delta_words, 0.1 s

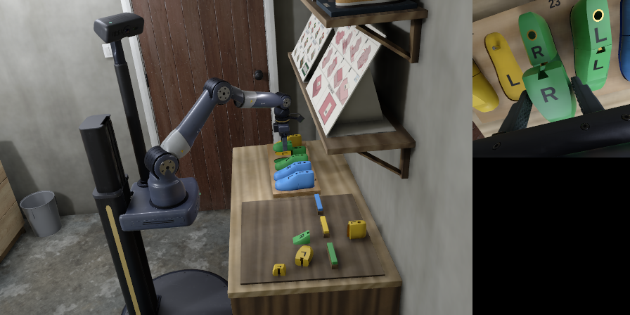R 134 903 1848, 0 100 0, 0 0 -100, 58. Base. Camera 1005, -5 45 89, 99 10 0

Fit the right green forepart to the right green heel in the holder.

R right 1 down 12 away 1 tipaway 0 close 10 B500500500
